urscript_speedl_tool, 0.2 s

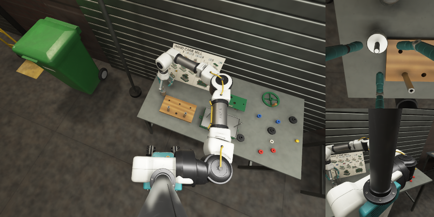R 4 991 569, 0 100 1, 64 0 -77, 69, tips 0 -41 199, 36 21 200, -35 21 199. Base. Camera 1146, 0 93 36, 100 0 0

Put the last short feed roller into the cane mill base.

speedl(in_tool([0.001, -0.006, 0.019, 0.00, 0.00, 0.00]), a=5)
rq_move(153)
set_thumb([0.000, 0.000, 0.000])
set_index([0.000, 0.000, 0.000])
set_middle([0.000, 0.000, 0.000])
set_base([0.000, 0.000, 0.00])
